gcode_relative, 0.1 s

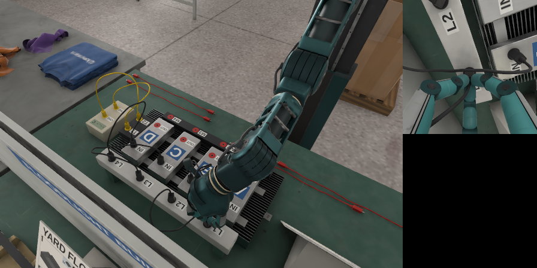R 672 -28 167, 1 0 -100, -66 76 -1, 4, tips 0 -10 153, 10 6 154, -8 5 153. Base. Camera 911 99 769, -56 -37 -74, -57 82 3

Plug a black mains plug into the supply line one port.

G91 G1 X-0.4 Y-0.5 Z-1.7 A0.0 B0.0 C0.0 S37.9
